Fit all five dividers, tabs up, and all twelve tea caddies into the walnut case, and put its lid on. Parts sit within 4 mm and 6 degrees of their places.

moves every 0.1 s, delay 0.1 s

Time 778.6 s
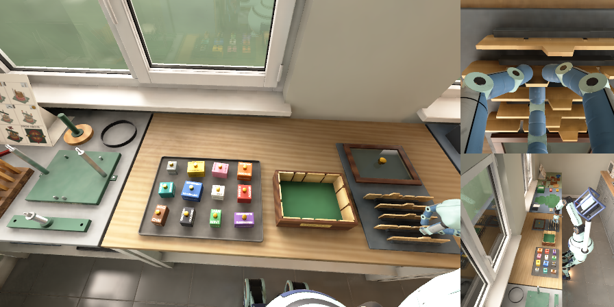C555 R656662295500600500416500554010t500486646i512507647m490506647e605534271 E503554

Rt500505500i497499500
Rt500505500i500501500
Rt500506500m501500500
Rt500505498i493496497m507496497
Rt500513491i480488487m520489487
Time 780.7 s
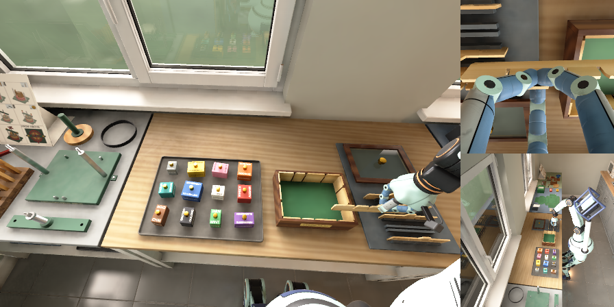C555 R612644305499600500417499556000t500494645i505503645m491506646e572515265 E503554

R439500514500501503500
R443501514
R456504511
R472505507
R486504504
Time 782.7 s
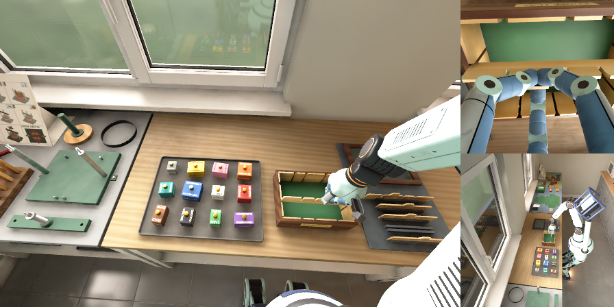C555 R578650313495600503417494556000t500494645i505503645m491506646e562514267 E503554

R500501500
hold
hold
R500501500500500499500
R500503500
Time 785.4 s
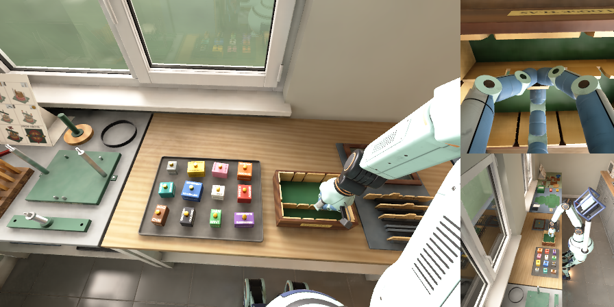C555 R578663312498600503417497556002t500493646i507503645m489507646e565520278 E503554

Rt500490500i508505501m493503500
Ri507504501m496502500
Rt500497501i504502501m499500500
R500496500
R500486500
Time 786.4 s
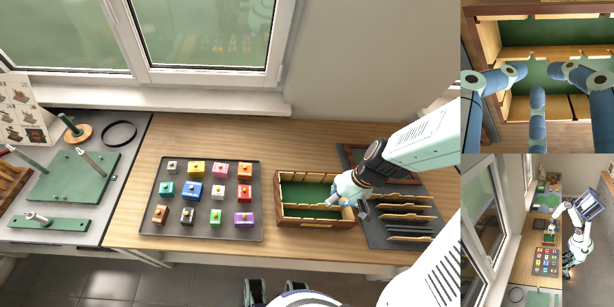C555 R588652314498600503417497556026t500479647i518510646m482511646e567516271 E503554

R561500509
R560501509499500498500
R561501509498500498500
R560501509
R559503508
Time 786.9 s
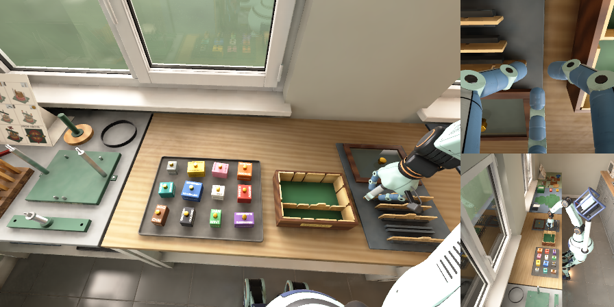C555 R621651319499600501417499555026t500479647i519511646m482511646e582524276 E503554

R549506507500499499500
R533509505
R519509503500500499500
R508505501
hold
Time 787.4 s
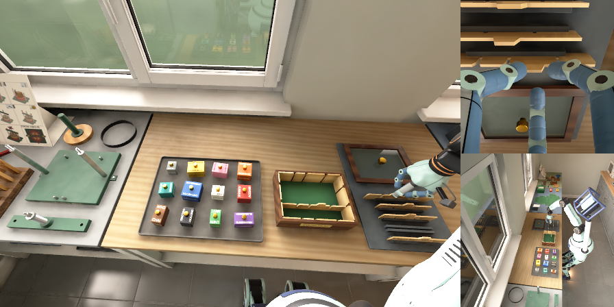C555 R643654322499600500416499554026t500479647i519511646m482511646e595534280 E503554

hold
hold
R499504501
R499509501
R500512500
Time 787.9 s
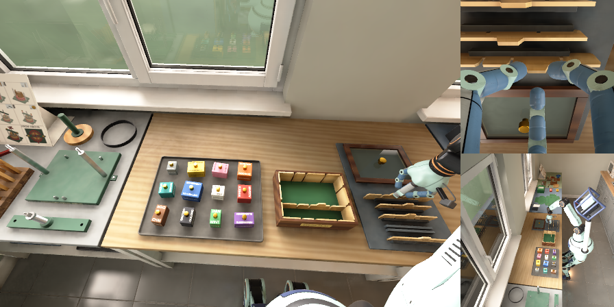C555 R644656322500600500416500554026t500479647i519511646m482511646e596534281 E503554

R500513500t500505500i496498500m504498500
R500513500
R500510500t500505500m504498500
R500505500t500505500i496498500m504497500
Rt500505500i496498500m504497500
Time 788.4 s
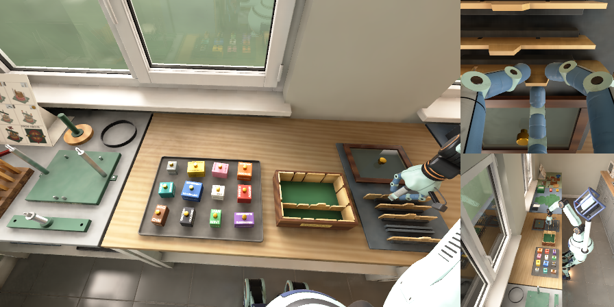C555 R644662322500600500416500554018t500484647i515509646m485509646e598537283 E503554

Rt500505500i496498500m504497500
Rt500505500i496498500m504498500
Rt500505500i496498500m504498500
Rt500500499i496497500m500500499
Rt500499499i496497500m500500499
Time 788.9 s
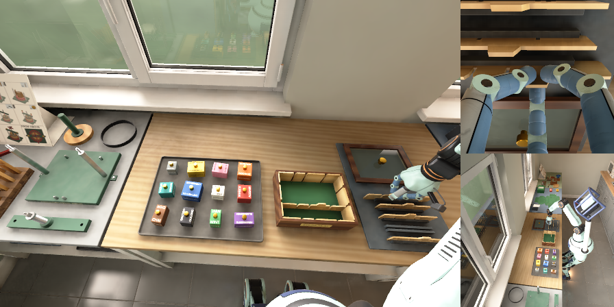C555 R644662322500600500416500554006t500490647i510506647m489506647e598537283 E503554

Ri495497500
hold
Rt500510495i488494491m514492492
Rt500520489i477487480m525486482
Rt500525483i470484471m532482473
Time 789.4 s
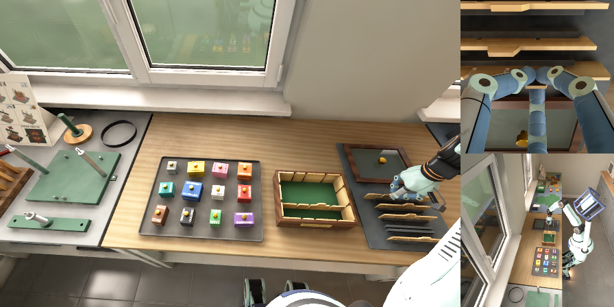C555 R644662322500600500416500554002t500491646i506502647m489506646e598538283 E503554

Ri471484473
hold
hold
R500489500t500522485
R499477500
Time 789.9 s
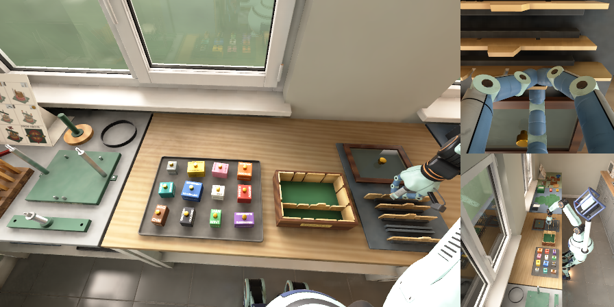C555 R644662322500600500416500554000t500494644i505502645m491505645e598538283 E503554

R492466501500504500500
R484461502500511500500
R474468503499526500500
R466482504499541500500
R465492506500547499500
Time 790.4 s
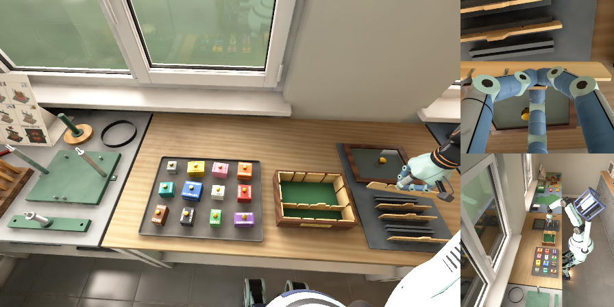C555 R637646323500600500429500571000t500494644i505502645m491505645e588527277 E503554

R466497506500549499500
R468499504499549500500
R469500504499549501500
R470500504500548501500
R470500504500549500500
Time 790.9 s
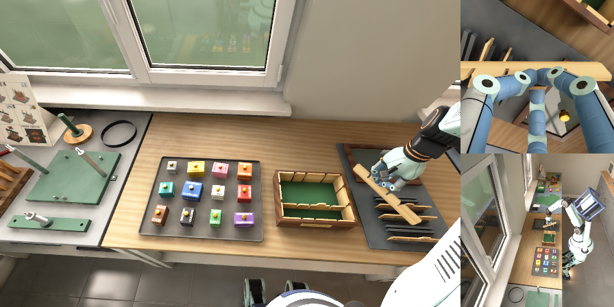C555 R619644325501600498512502599000t500494644i505502645m491505645e578522276 E503554

R471500504499550500500
R471500504499549501500
R471500504500548501500
R471500504500548500500
R469500504500549501500
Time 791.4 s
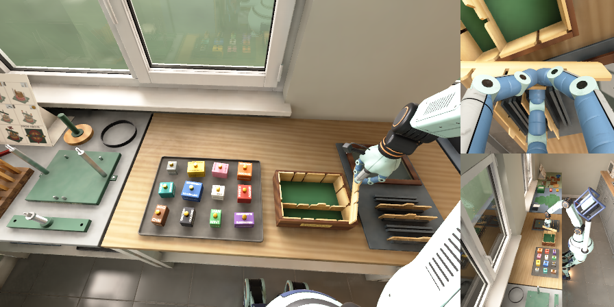C555 R603644327499600498586502550000t500494644i505502645m491505645e572520276 E503554

R468500505500548501500
R465500505500549501500
R464501505500546501500
R469503503500536501500
R477504503500524501500
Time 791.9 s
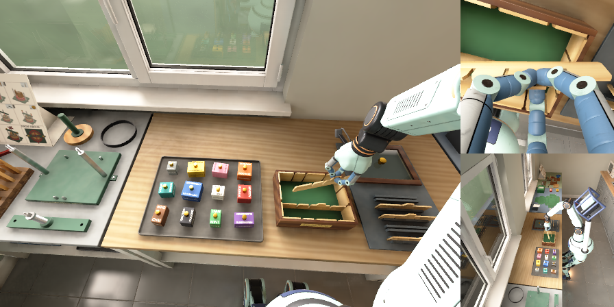C555 R584644330496600500593503462000t500494644i505502645m491505645e565518275 E503554

R488503501500512501500
hold
hold
R500500501500500500500
hold
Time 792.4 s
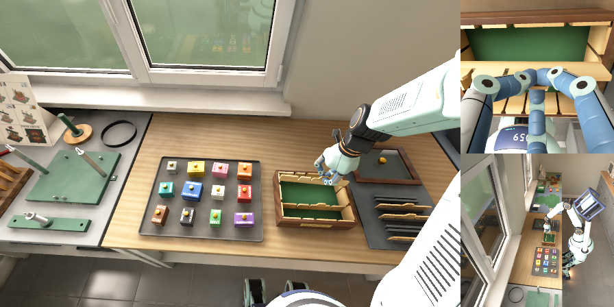C555 R578645331496600501582504443000t500494644i505502645m491505645e563518275 E503554

R500500500
hold
R502501500499498500500
R503502501498496501500
R502503501
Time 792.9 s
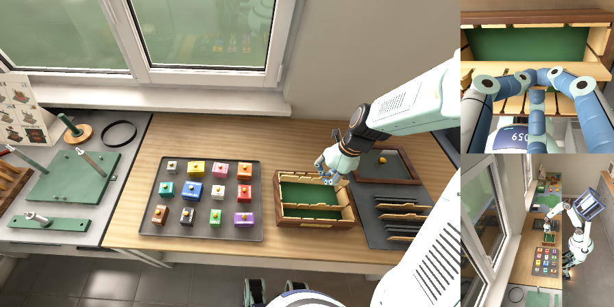C555 R578645331496600499583503444000t500494644i505502645m491505645e563518275 E503554

R501504501
R500505500
R500506500
R501505500
R503503500
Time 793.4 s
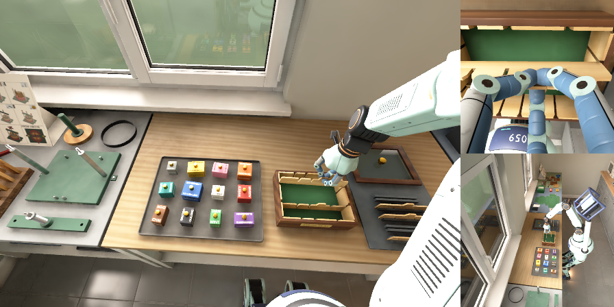C555 R579648331495600498584504446000t500494644i505502645m491505645e564520278 E503554

R502503500500500499500
R500504500
R499504500500500498500
R500504500
hold
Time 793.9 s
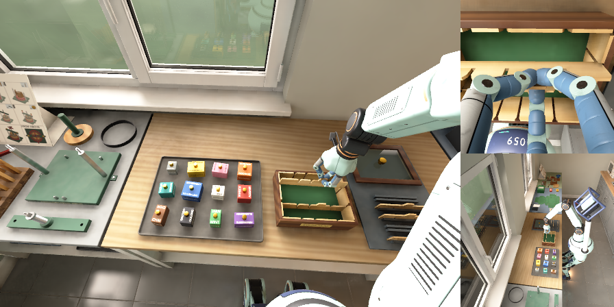C555 R579650331497600498584502446000t500494644i505502645m491505645e564521279 E503554

R500501500
hold
hold
R500501500500500499500
hold
R500503499
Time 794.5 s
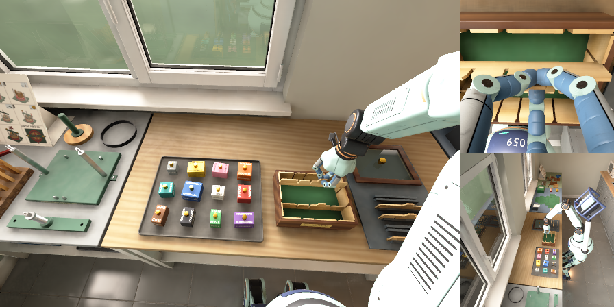C555 R579651331498600498584501446000t500494644i505502645m491505645e564521279 E503554

R500505499500500499500
R500508500
R500511500
R500514500
R500515500
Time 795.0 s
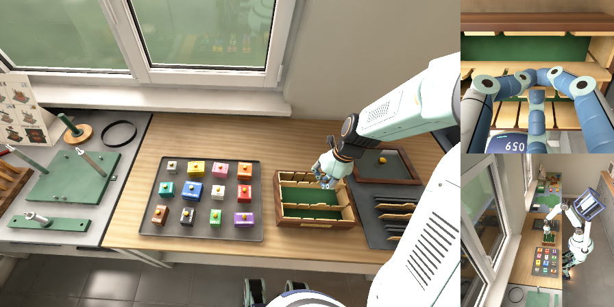C555 R579654331499600498584500446000t500494644i505502645m491505645e564522281 E503554

R500515500
R500515500
R500512500
R500508500
R500504500
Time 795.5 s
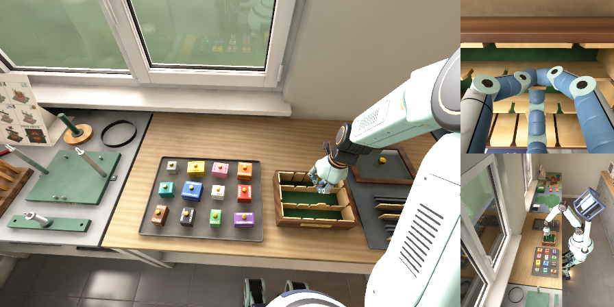C555 R579662331499600498584500446000t500494644i505502645m491505645e565526287 E503554

hold
hold
Rt500519487i474486477m528484478
Rt500507494i487493489m515492489
Rt500493501i504503499m500501499
Rt500489502i511507501m494504501
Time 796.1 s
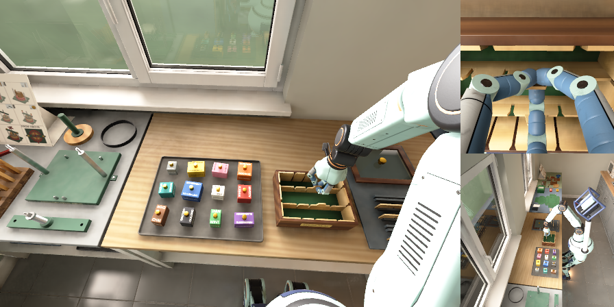C555 R579663331499600498584500446000t500492644i506502645m490505645e566527287 E503554

Rt500490503m493505502
Rt500493502i509507503m494504502
Rt500498501i503503502m497502501
Ri501501501
R500494500m501500500
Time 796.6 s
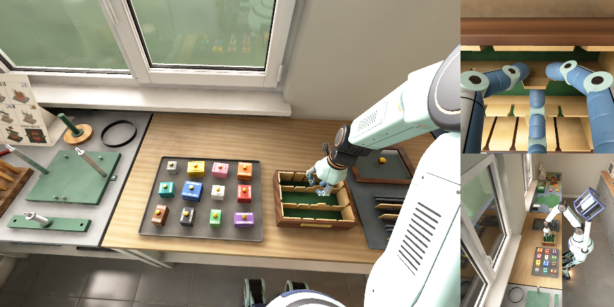C555 R579663331499600498584500446022t500481647i517510647m483510647e566527287 E503554

R500482500
R510474494t500497500i502501500m498501500
R527474483
R542481475
R549492470
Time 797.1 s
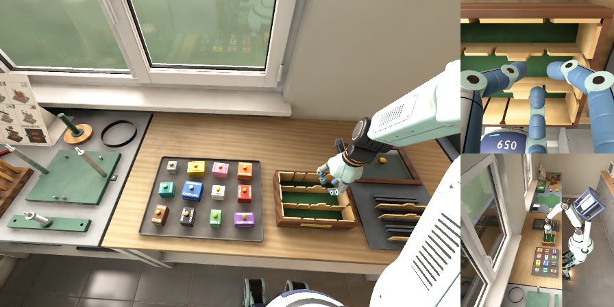C555 R587652326499600499584500446025t500479647i518511647m482510647e566521279 E503554

R553498468
R553500467500500499500
R554501466
R553501467
R554500467
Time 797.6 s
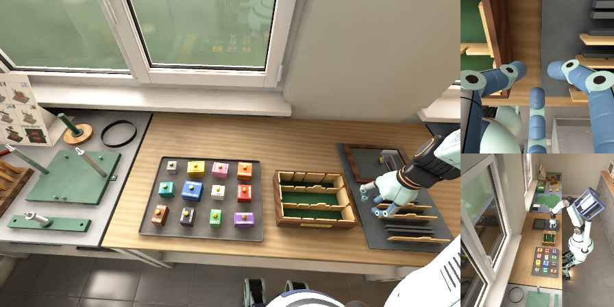C555 R616651309499600500584501445027t500479647i518511647m482511647e577520272 E503554

R554500467500500498500
R552502468
R552503468
R543506474
R529509483
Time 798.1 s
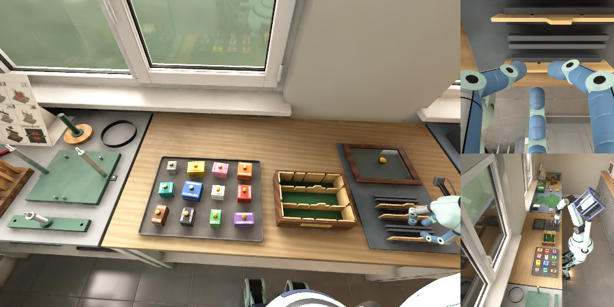C555 R644652291500600500584500445027t500479647i518511647m482511647e592523267 E503554

R515509491
R505504497
R501501499
hold
hold
R500505501
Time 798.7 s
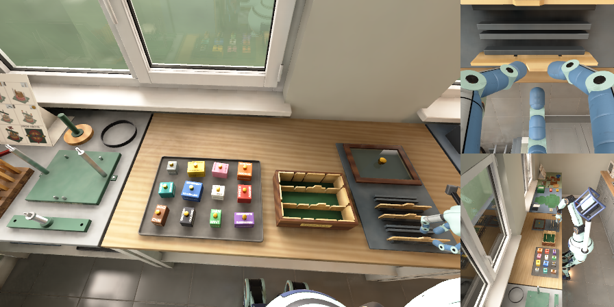C555 R651655287500600500584500445027t500479647i518511647m482511647e598526266 E503554

R501509501
R502513500
R501513500t500506500i495497500m505497500
R500512500
R500509500t500506499i495497499m505497499
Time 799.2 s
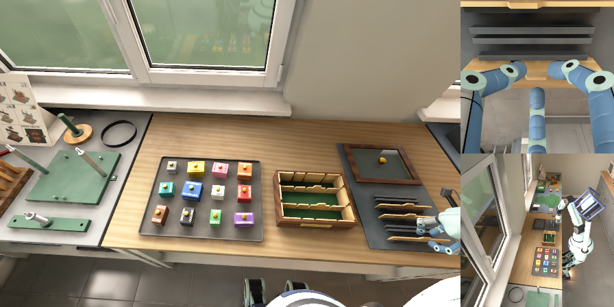C555 R651660287500600499584499446024t500480647i518510647m482510647e601529267 E503554

R500506500t500506499i494497499m505497499
Rt500506500i495497500m505497500
Ri496497500
Rt500505500i495497500m504497500
Rt500500499i495497499m500500499
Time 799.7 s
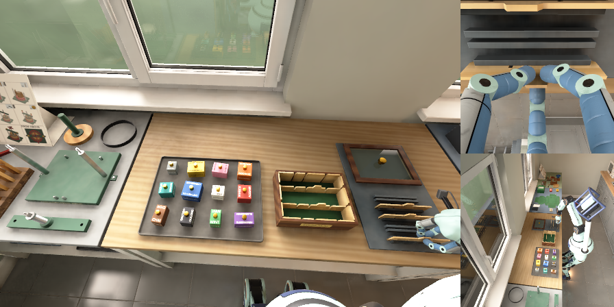C555 R651662287500600500584499445007t500489647i510506647m489506647e602530268 E503554

Ri495497499
Rt500507497i493497496m510494495
Rt500517491i481490486m523487486
R500498500t500525484i472485474m532482474
R500488500t500525483i470484472m533481471
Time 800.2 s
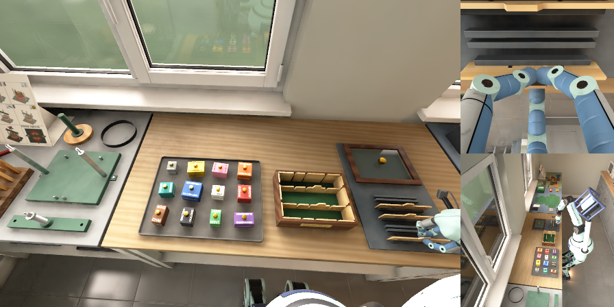C555 R651662287500600500584499445001t500492646i506502646m490506647e602530268 E503554

R498475501501499500500
R488463505501496500500
R475457509500492501500
R457468516499484501500
R444484522499476501500
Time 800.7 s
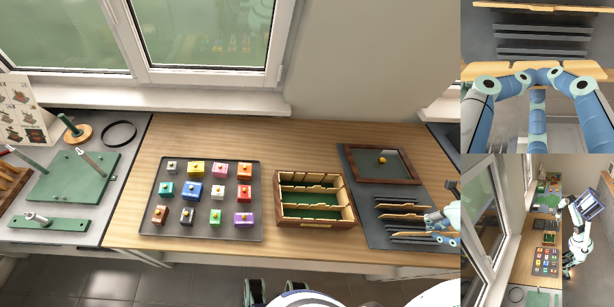C555 R646648290500600500587500451000t500494645i505502645m491506646e591521264 E503554

R439495524500472502500
R437499524500469502500
R438501524499467502500
R437501525499465502500
R437501525499464502500
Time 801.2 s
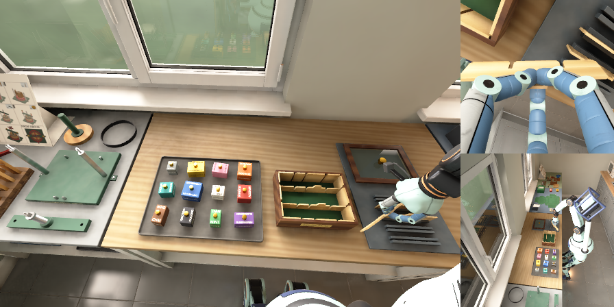C555 R613643302499600499600501502000t500494645i505502645m491506646e572514264 E503554

R437500525499465502500
R438500524499467502500
R438501524499468502500
R438501525499470502500
R442501523500475502500
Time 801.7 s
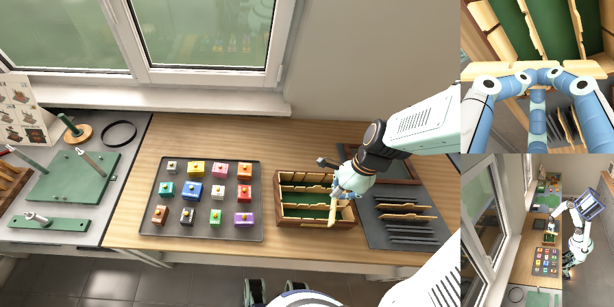C555 R578643315500600495578503562000t500494645i505502645m491506646e560513266 E503554

R456504517500483501500
R471506512500490501500
R486504506
R495501502500499501500
hold
